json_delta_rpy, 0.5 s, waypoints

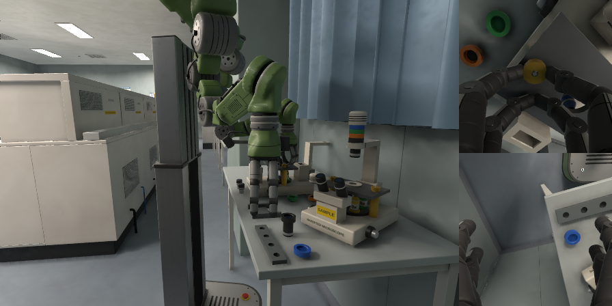R 232 -446 1007, 0 0 -100, 0 100 0, 126, tips 18 -74 147, 18 74 147, -18 74 147, -18 -74 147. L 338 162 949, 0 0 -100, -79 61 0, 17, tips 19 15 145, 18 -18 146, -18 -5 145, -18 3 145. Base. Camera 231 -964 1195, -14 98 -17, 99 14 -2

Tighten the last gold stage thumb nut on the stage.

{"right": {"position": {"x": 0.0, "y": -0.3, "z": -0.2}, "rotation": {"roll": 0.1, "pitch": 0.0, "yaw": 0.0}}, "left": {"position": {"x": 5.0, "y": -5.5, "z": 1.6}, "rotation": {"roll": -0.1, "pitch": 0.1, "yaw": -22.2}, "grip": 0.02, "thumb": {"thumb_x": -0.7, "thumb_y": -40.0, "thumb_z": -29.0}, "index": {"index_x": 0.0, "index_y": 54.0, "index_z": -46.8}, "middle": {"middle_x": 0.0, "middle_y": 49.9, "middle_z": -51.9}, "ring": {"ring_x": 0.0, "ring_y": -50.8, "ring_z": -54.7}}, "base": {"forward": 0.1, "left": 0.0, "turn_left": 0.0}}
